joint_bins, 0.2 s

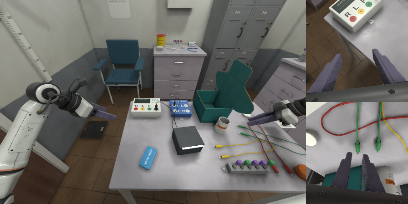R joints 95 87 -122 53 -40 64 92, 398 -659 65, 41 31 -86, -60 80 1, 24. L joints 45 20 -26 94 -126 91 -18, 579 91 153, 34 -48 -81, -82 -57 0, 70. Torso joints 374. Base. Camera 152 -22 552, 74 -20 -65, -26 -96 0

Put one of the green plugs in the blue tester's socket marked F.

129 130 129 131 125 126 130 47 128 128 128 128 128 128 128 140 128 128 128 128
